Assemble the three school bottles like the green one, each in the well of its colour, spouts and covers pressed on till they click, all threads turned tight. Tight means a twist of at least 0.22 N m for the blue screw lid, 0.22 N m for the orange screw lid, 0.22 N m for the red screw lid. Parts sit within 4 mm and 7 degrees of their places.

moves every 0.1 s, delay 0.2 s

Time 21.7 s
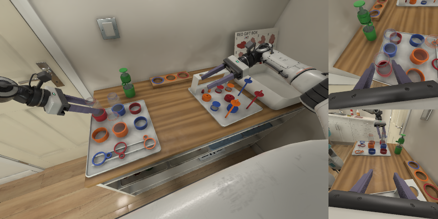C549 R551581370414550488486500599072e608546304 L415598342547577544568500427057e373534239 E480549

Le502521499
Le503521500
Le503519499
L500491500e502511500
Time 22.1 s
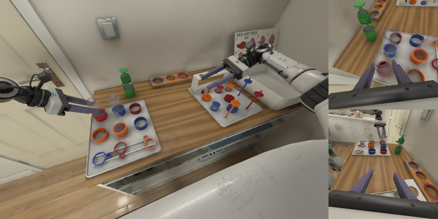C549 R551582370414550488486500599072e608546304 L415598342547577544568500427057e374546238 E480549

L500480500e501502502
L500466497500499500500e498491500
L500453494500498500500e495482496
L502445492500498500500e495477497
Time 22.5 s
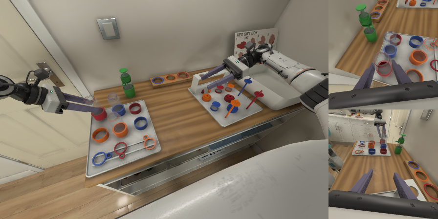C549 R551581370414550488486500599072e608546304 L415592342547577544569500427057e374547237 E480549

L508443493500498499500
L520446495500497499500
L533452497500497500500
L545464501500497500500
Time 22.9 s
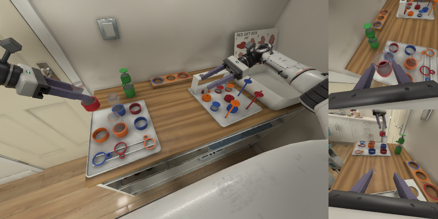C549 R551582370414550488486500599072e608546304 L416571339545576546571500430057e373539237 E480549

L553477505500497500500
L558491508500497500500
L559500510500497499500
L559507512500497499500
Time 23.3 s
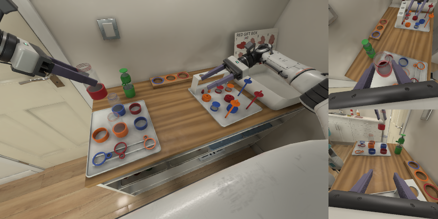C549 R551582370414550488486500599072e608546304 L438554340542577548575500434057e378531247 E480549

L558513513500497500500
L557517513501497500500e527497529
Re500500500 L555519514501497500500
L553521515500497499500
